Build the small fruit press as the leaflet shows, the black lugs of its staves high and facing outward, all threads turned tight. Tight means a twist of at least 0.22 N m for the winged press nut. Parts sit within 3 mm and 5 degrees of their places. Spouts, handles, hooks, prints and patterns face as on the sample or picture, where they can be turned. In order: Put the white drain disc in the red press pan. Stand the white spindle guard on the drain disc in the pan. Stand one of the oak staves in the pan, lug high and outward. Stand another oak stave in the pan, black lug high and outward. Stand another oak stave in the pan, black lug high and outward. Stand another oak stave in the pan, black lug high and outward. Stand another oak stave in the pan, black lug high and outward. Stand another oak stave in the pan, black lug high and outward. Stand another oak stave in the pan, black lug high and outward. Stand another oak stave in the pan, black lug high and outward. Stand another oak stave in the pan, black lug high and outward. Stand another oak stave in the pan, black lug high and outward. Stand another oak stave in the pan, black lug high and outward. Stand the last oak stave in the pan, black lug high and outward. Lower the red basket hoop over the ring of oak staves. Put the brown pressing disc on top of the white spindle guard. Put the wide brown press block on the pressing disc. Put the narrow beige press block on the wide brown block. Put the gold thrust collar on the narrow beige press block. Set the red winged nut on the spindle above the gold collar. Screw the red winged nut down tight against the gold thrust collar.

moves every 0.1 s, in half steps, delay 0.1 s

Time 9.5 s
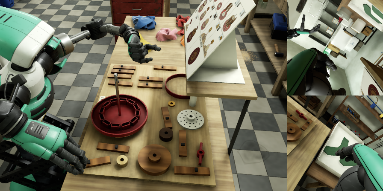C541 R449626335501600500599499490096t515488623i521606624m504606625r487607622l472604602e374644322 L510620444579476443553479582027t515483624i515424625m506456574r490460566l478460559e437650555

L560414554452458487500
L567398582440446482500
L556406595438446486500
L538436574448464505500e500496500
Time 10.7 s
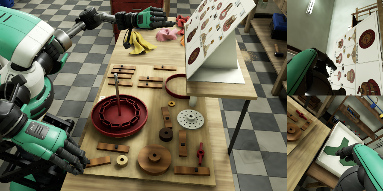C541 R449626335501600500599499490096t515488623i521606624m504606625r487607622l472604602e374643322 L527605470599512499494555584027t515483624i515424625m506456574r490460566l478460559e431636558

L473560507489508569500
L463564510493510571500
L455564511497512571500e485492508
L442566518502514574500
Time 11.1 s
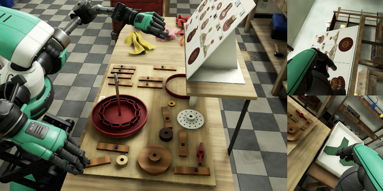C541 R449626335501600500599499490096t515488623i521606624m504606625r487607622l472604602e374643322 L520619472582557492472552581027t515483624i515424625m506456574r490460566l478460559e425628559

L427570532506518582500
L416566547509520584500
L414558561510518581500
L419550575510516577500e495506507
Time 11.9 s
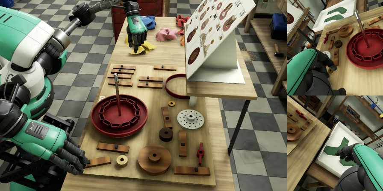C541 R449626335501600500599499490096t515488623i521606624m504606625r487607622l472604602e374644322 L487644496485598490458503591027t515483624i515424625m506456574r490460566l478460559e423633563

L493524509472488563500
L505512485476488539500
L505504487488492517500
hold
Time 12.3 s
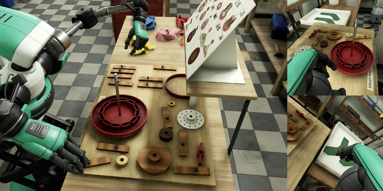C541 R450626335501600500599499490096t515488623i521606624m504606625r487607622l472604602e374644322 L484648497450582473452501588027t515483624i515424625m506456574r490460566l478460559e425637563

hold
L500500500
L506494495502498500500t500504500i500496500
L513486489502492500500
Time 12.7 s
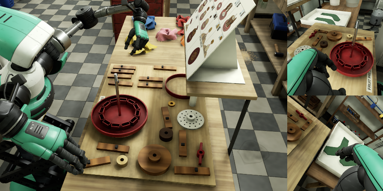C541 R449626335501600500599499490096t515488623i521606624m504606625r487607622l472604602e374644322 L484648497450582472451500587027t515483624i515424625m506456574r490460566l478460559e426637563

L528492475502482500500
L546516459502470498500
L561536447504460498500e507492491
L566544443504456498500
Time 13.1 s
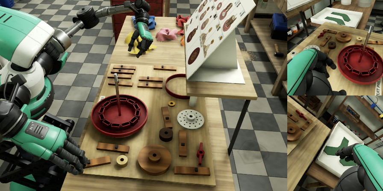C541 R449626335501600500599499490096t515488623i521606624m504606625r487607622l472604602e374644322 L493650489456583465436499576033t515486624i515420625m506456574r490460566l478460559e428635560

L568544443504454498500
L568546441504454498500
L570546440504452498500
L570546438504452498500e527482467
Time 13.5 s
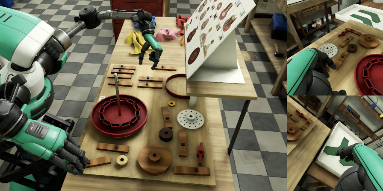C541 R449626335501600500599499490096t515488623i521606624m504606625r487607622l472604602e374644322 L506658478468584456417498556033t515486624i515420625m506456574r490460566l478460559e431634557

L570546438504454498500e528474459
L568544439504454498500
L568544439506452495500
L570544438506452495500
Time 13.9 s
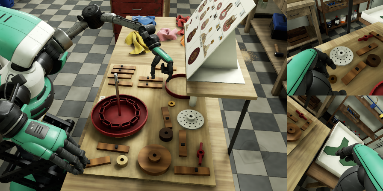C541 R449626335501600500599499490096t515488623i521606624m504606625r487607622l472604602e374643322 L521667465484585450404497526033t515486624i515420625m506456574r490460566l478460559e437630549

L570544438504454496500
L570544438504454498500e540482405
L570544436504452498500e546504399
L570544436506452497500e545522393
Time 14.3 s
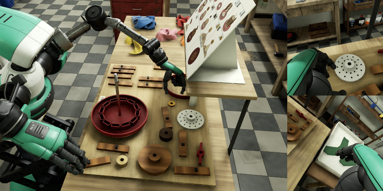C541 R449626335501600500599499490096t515488623i521606624m504606625r487607622l472604602e374644322 L536677452501587451400497494033t515486624i515420625m506456574r490460566l478460559e445625532

L568544439506454495500e539530389
L562542441504458496500e535546388
L547542453502468496500e525554413
L524550475502482498500e517550452
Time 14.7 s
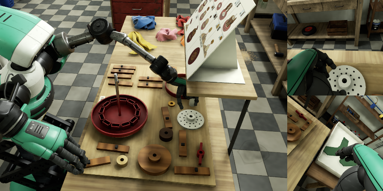C541 R449626335501600500599499490096t515488623i521606624m504606625r487607622l472604602e374643322 L550686440516588455406499465033t515486624i515420625m506456574r490460566l478460559e453631510

L509538493e510532485
L502516502e504512500
L498504502500498500500e502506500
L500498500
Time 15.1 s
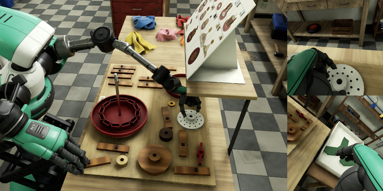C541 R450626335501600500599499490096t515488623i521606624m504606625r487607622l472604602e374644322 L552692438519588457408500460033t515486624i515420625m506456574r490460566l478460559e456639505

hold
L500500500
L500504500t500498500i500501500
L500512500t501490499i501508499m500500499r500500499l501500499
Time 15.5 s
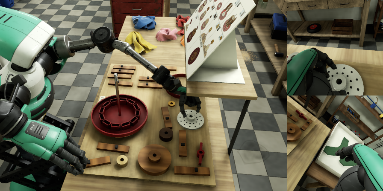C541 R449626335501600500599499490096t515488623i521606624m504606625r487607622l472604602e374644322 L552692438519588457409500460033t515486624i515420625m506456574r490460566l478460559e456639504

L500522498t500497500i500502500m501500500r500500501l501501500
L500528498t500494500i500505500m500500499r500499500
L500526500t499502501i499499501m500500501r500500501l500500501
L500516500t500502500
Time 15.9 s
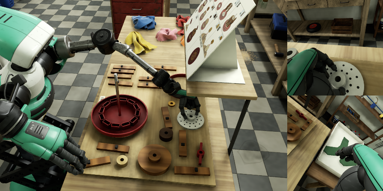C541 R449626335501600500599499490096t515488623i521606624m504606625r487607622l472604602e374644322 L552697438519588457409500460025t515480624i515425625m506456574r490460566l479461559e456641504

L500508500
L500504500
hold
hold
Lt499498500i500503500
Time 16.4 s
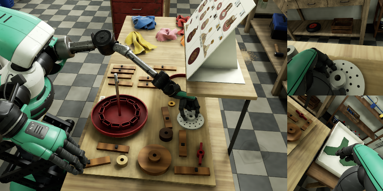C541 R449626335501600500599499490096t515488623i521606624m504606625r487607622l472604602e374644322 L553698438519588457409500460027t515483624i515424625m506456575r490460566l479461560e456642504

Lt499495500i500505500
hold
Lt500496500i500506500
Lt500496500i500506500
Li500506500
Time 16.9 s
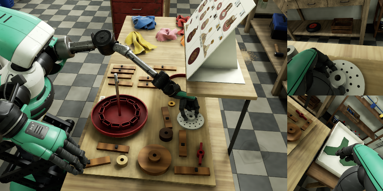C541 R449626335501600500599499490096t515488623i521606624m504606625r487607622l472604602e374644322 L553698438519588457409500460021t516479624i515429626m506456575r490460566l479461560e456642504

Lt500501500i500506500
Lt500498500i500504499m500500499
Lt500490498i501510497m500500498r500500498l500500498
Lt501482496i502514495m500500497r500500497
L500498500t500481495i502516495m500500497l501500497
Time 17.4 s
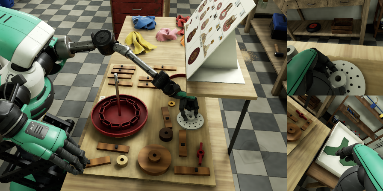C541 R449626335501600500599499490096t515488623i521606624m504606625r487607622l472604602e374644322 L553698438519588457409500460019t516479624i515433625m506456574r490460566l479461560e456642504

L498476500m500500497r500500497
L494450501500502500500t500485497i502513497m500500497r500500497l501499497
L478424502500510500500t501487497i502512497m500500497r500500497e489452525
L456412503500518500500t500489498i501510498m500500497r500500497l500500498e483446550
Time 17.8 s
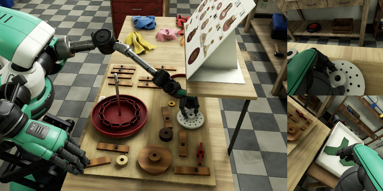C541 R450626335501600500599499490096t515488623i521606624m504606625r487607622l472604602e374644322 L552694438519588457408500460017t515477624i515433625m506456570r490460562l479460556e456640505

L436410503500524500500t500487498i501513497m500500497r500500497l500500498e479444567
L426418502500528500500t501486497i502514496m500500497l500500498e475456571
L422416502500532500500t501484496i502516495m500500497r500499497l500499498e471458569
L422418502500532502500t502483496i503517495m500500497l500499498e470464561
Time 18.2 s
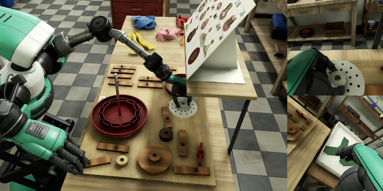C541 R449626335501600500599499490096t515488623i521606624m504606625r487607622l472604602e374644322 L540676438513588455403501474017t515477624i515433625m506456566r490460559l479460553e452629516

L424412500498532502500m500499498
L424414500500530502500t501483496m500499498r499499499l500499499
L426412502500530502500
L430410501500528502500
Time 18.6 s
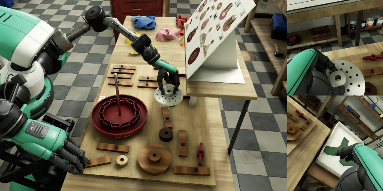C541 R449626335501600500599499490096t515488623i521606624m504606625r487607622l472604602e374643322 L524659438502588453400500496017t516477624i516433625m507455563r490459557l478459551e446623528

L432410501500528500500r500498499e476478525
L430410499500528500500
L422416500500532502500
L416426501498534502500
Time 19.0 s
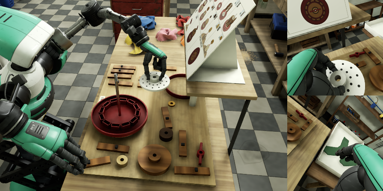C541 R449626335501600500599499490096t515488623i521606624m504606625r487607622l472604602e374644322 L509641439493589454401501516017t516477624i516433625m507455563r490457556l478458551e441619534

L405444500498538502500
L398462501500542502500e483502530
L396480501500542502500e485506530
L401492500500540500500e489512527
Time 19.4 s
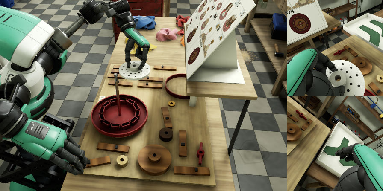C541 R449626335501600500599499490096t515488623i521606624m504606625r487607622l472604602e374643322 L490629439481588457409500541017t516477624i516433625m507455563r490457556l478458551e438619539

L432514499500528500500e494516523
L464528500500516502500
L486524499
hold
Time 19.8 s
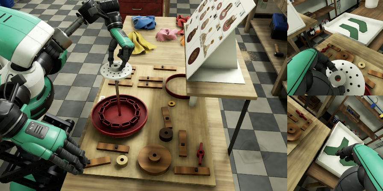C541 R449626335501600500599499490096t515488623i521606624m504606625r487607622l472604602e374643322 L475631439473589462419500558017t516477624i516433625m507455563r490457556l478458551e436621544

hold
hold
L500502500
L500506500
L502508502
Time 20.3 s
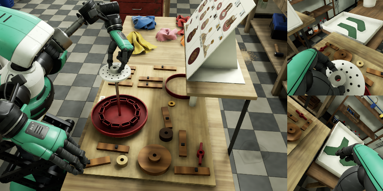C541 R449626335501600500599499490096t515488623i521606624m504606625r487607622l472604602e374643322 L474633439472588462419500559017t516477624i516433625m507455563r490457556l478458551e436622545

L502508502
L500508500
L498508500
L500506500
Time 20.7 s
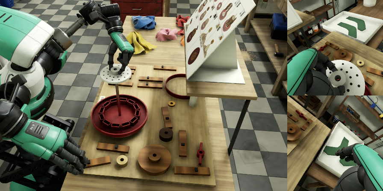C541 R449626335501600500599499490096t515488623i521606624m504606625r487607622l472604602e374643322 L474635439472588462419500559017t516477624i516433625m507455563r490457556l478458551e436623545

L500506500
L500506500
Lt502482495i502516495
hold
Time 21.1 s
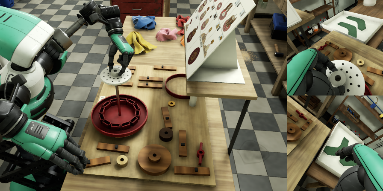C541 R449626335501600500599499490096t515488623i521606624m504606625r487607622l472604602e374643322 L475636439472588462419500559017t516477624i516433625m507455563r490457556l478458551e436623545

hold
L498518500
L498542500
L500566502
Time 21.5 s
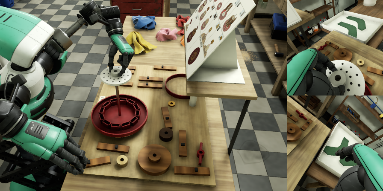C541 R449626335501600500599499490096t515488623i521606624m504606625r487607622l472604602e374643322 L474637439472588462419500559017t516476624i515433625m507455563r490457556l478458551e436624546

L500578500e500524516
L500588500e498522516
L498592500
L498594502
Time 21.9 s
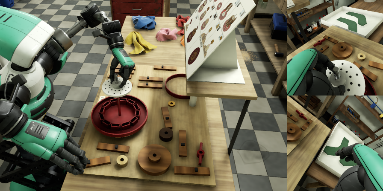C541 R449626335501600500599499490096t515488623i521606624m504606625r487607622l472604602e374644322 L475656439472588462419500559017t516477624i515433625m507455563r490457556l478458551e436630550

L500594502
L500594500
L500592500e506526503
L498584500e504520502
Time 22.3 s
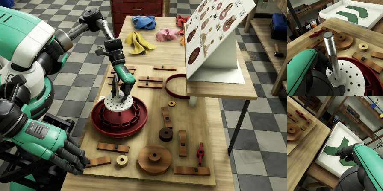C541 R449626335501600500599499490096t515488623i521606624m504606625r487607622l472604602e374644322 L475673439472588462419500559017t516477624i515433625m507455563r490457556l478458551e437636551

L498572500t500483496e506516497
L498556500
L500538502
L500518502
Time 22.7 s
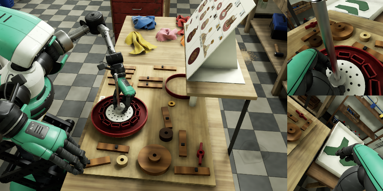C541 R449626335501600500599499490096t515488623i521606624m504606625r487607622l472604602e374643322 L474689439472588462419500559017t516477624i515433625m507455563r490457556l478458551e439640552

hold
hold
Lt500487497i501512497
L500498500t500495499i500504499
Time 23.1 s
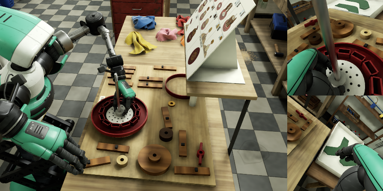C541 R449626335501600500599499490096t515488623i521606624m504606625r487607622l472604602e374643322 L474691439472588462419500559017t516477624i515433625m507455563r490457556l478458551e439641552

Lt500501500i500499500
L502496502t500501500
L509484513t500502500i500498500
L521470526t500502500i500498500
L542458538498494500500t500505500i500493500m500500502r500501501l500501501
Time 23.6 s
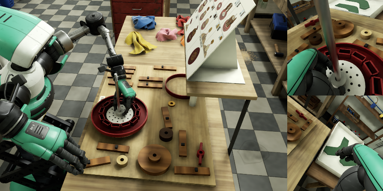C541 R449626335501600500599499490096t515488623i521606624m504606625r487607622l472604602e374644322 L476689441472588462419500559021t516479624i515431625m507455563r490457556l478458551e437641553

L563454542494486501500t500506500i500492500m500501506r500501502l500500503
L583464540490474501500t500504500i500493500m500502507r500502506l500502505
L594478532486466501500m500501507r500501504l500501503e498500502
L599484528484462502500m500500506r500503504l501502504e504498496
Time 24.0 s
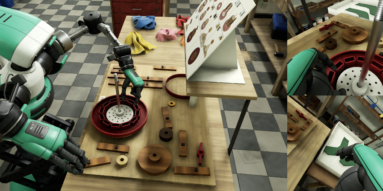C541 R449626335501600500599499490096t515488623i521606624m504606625r487607622l472604602e374643322 L487681448476587456414502551029t515484624i515423625m507456568r490458558l478459554e436641555

L601486526484462502500r500502503e507496491
L601484526484460500500r500501503l501501503
L599486526484460500500m500500501r500500502
L599490526484460502500r500500502l500500502
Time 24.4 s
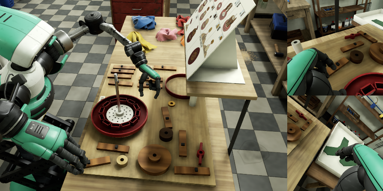C541 R449626335501600500599499490096t515488623i521606624m504606625r487607622l472604602e374643322 L509678453489580442403505525030t515485624i515422625m507456573r490461563l479461558e437641554

L599488524484460502500r500500502e520496476
L599486524484460500500r500499501e521492472
L599486524484460500500r500499501e525492465
L599484524484460500500e530498459
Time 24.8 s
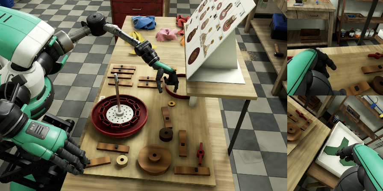C541 R449626335501600500599499490096t515488623i521606624m504606625r487607622l472604602e374644322 L533675458508572431400504494030t515485624i515422625m507457574r490460565l478461560e442640547

L599486522484460500500e531498453
L595490520484462500500e531504451
L586496517486466499500e527506451
L558514512492476499500e520508464
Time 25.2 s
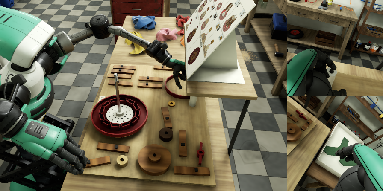C541 R449626335501600500599499490096t515488623i521606624m504606625r487607622l472604602e374644322 L551672462524565428405502470030t515485624i515422625m507457574r490460566l478461560e447640540

L527528505496488498500
L506526501
hold
hold
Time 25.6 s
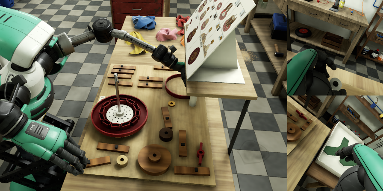C541 R449626335501600500599499490096t515488623i521606624m504606625r487607622l472604602e374644322 L559676464532561428408500460030t515485624i515422625m507457574r490460566l478461560e450643535

hold
L498514498t499497500i500503500
L496526498500500502500t500497500
L496536498t500491499i501508499m500500498r500500498l501500498
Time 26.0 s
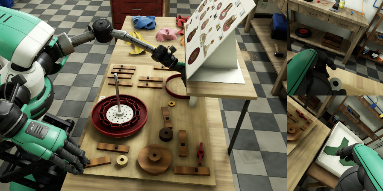C541 R449626335501600500599499490096t515488623i521606624m504606625r487607622l472604602e374644322 L559677464532561428408500460030t515484624i515422625m507457574r490460566l478461560e450643535

L498534500t500499500i500501500m500500501r499500500l501500500
L498530500t500493499i501507499m500500499r500500499l500500499
L498520500t500502501i500498501m500500501r500500501l500500501
Lt500502500
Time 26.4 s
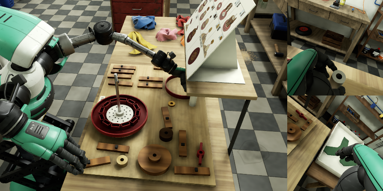C541 R449626335501600500599499490096t515488623i521606624m504606625r487607622l472604602e374644322 L559684464531562428408499460022t515479624i515427625m507457574r490460565l479461559e450646535

hold
L500500500
hold
Lt500497500i500504499
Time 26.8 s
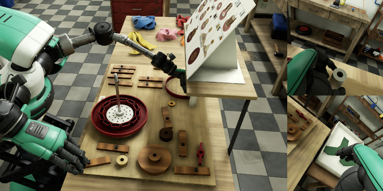C541 R449626335501600500599499490096t515488623i521606624m504606625r487607622l472604602e374644322 L559685464531562428408500460024t515481624i515426626m507457574r490460566l479461560e450647535

Lt500495500i500506499
Li500505500
Lt500496500i500504500
Lt500497500i500504500
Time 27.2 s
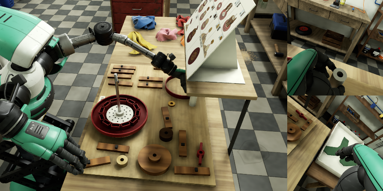C541 R449626335501600500599499490096t515488623i521606624m504606625r487607622l472604602e374644322 L559686464531562428408500460018t515477624i515431625m507457574r490460566l479461560e450647535

Lt500497500i500505500
Lt500499500i500499500
Lt500497499i500503499l500500499
Lt501492498i501507498m500500497r500500497l500500498
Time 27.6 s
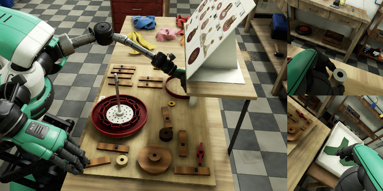C541 R449626335501600500599499490096t515488623i521606624m504606625r487607622l472604602e374644322 L559685464531562428408500460015t515475624i515432625m507457574r490460566l479461560e450647535

Lt500492498i501509498l501500497
L500494500m500500497r500500497
L498472500t500492499i501508498m500500497r500500497l501499497e498482500
L494448499m500500497r500500497e494470503
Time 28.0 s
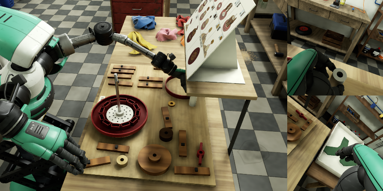C541 R449626335501600500599499490096t515488623i521606624m504606625r487607622l472604602e374644322 L559685464531562428408499460014t515474624i516434625m507457571r490460563l479461557e450647535

L471428493500506500500m500500497r500500497l500500498
L448420485500514500500t501492498m500500497r500500497l500500498
L427422479500520500500
L417428476500524500500m500500497r500499498l500499498
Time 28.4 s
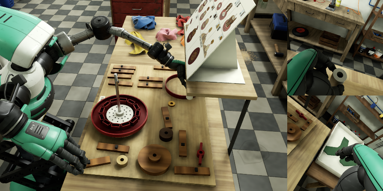C541 R449626335501600500599499490096t515488623i521606624m504606625r487607622l472604602e374644322 L551670461527562426406500465014t515474624i516434625m507456567r490460559l479460554e447640539

L411434475500526500500e466476544
L409434475500526500500e466478538
L409432473500526500500m500499498r500499499l500499499e469480531
L411432473500526500500
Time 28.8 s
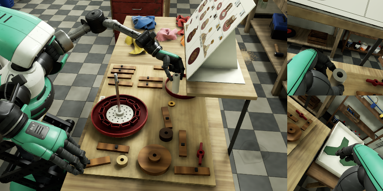C541 R449626335501600500599499490096t515488623i521606624m504606625r487607622l472604602e374644322 L533657456515562423402500482014t515474624i516434625m507456564r490459558l479459552e441636547

L411434473500526502500
L411432473498526502500m500499499r499499499l500499499
L411432473498526500500
L411432475500526500500
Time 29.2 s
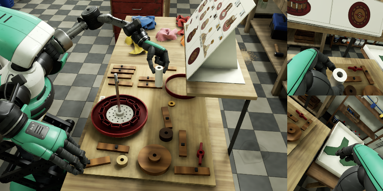C541 R449626335501600500599499490096t515488623i521606624m504606625r487607622l472604602e374644322 L514643451501561421400500499014t515474624i516434625m507455563r490458557l478458551e436633552

L411432473500526500500e483480508
L411432473500526500500
L411432473500526500500
L413434473500526502500
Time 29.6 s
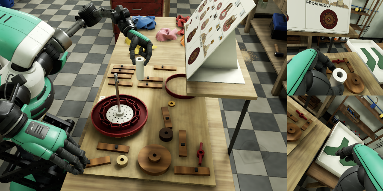C541 R449626335501600500599499490096t515488623i521606624m504606625r487607622l472604602e374644322 L495629445487562423401501517015t515474624i516434625m507455562r490458556l478458551e432630554

L415436473500526502500
L421444476500524500500
L442474482500518500500
L465504490498510500500e495502507
